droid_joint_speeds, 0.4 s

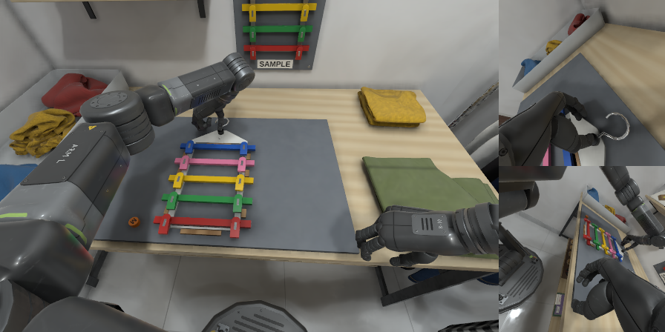R joints 96 71 -98 135 103 -51 -28, 298 -160 104, 0 0 -100, 7 100 0, 32, tips 15 23 125, 24 70 126, 6 71 126, -10 40 66, -21 39 60. L joints 84 26 -85 54 55 -108 129, 599 323 47, 2 -2 -100, 25 -97 3, 34, tips 16 -22 126, 24 -71 126, 6 -71 126, -10 -41 66, -22 -39 59. Torso joints 248. Base. Head 18 47. Camera 105 22 531, 59 21 -78, 30 -95 -3

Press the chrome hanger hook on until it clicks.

[0.00, 0.01, 0.00, 0.01, 0.00, 0.00, 0.00, 0.66, 0.000, 0.000, 0.000, 0.000, 0.000, 0.000, 0.000, 0.000, 0.000, 0.000, 0.000, 0.000, 0.000, 0.000, 0.000, 0.08, 0.43, -0.03, 0.88, 0.01, -0.07, -0.09, 0.66, 0.000, -0.003, -0.001, 0.000, 0.000, 0.000, 0.000, 0.000, 0.000, 0.000, 0.000, 0.000, 0.000, 0.000, 0.000, 0.001, 0.000, 0.000, 0.000, 0.00, 0.00]
